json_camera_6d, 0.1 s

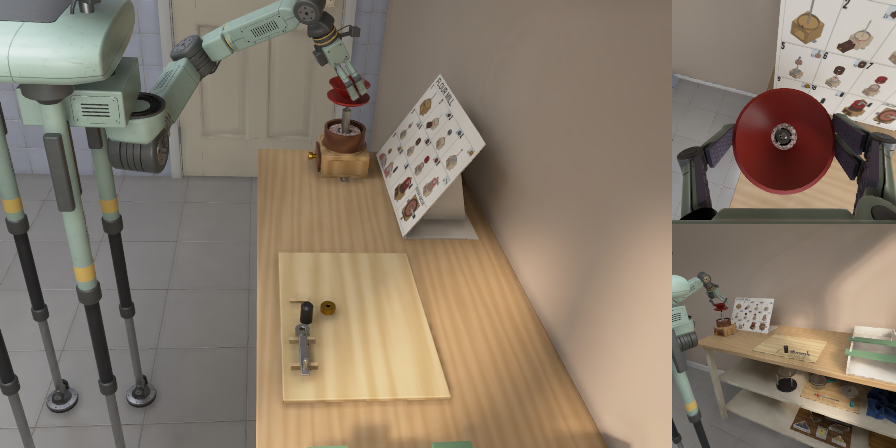R 39 -369 1625, 41 64 65, 35 55 -76, 109. Base. Camera 1710, 8 -82 -57
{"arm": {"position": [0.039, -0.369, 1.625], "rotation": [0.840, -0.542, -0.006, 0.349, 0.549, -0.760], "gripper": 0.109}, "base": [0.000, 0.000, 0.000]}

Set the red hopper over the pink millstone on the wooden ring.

{"arm": {"position": [0.039, -0.363, 1.628], "rotation": [0.840, -0.542, -0.006, 0.349, 0.549, -0.760], "gripper": 0.106}, "base": [0.000, 0.000, 0.000]}
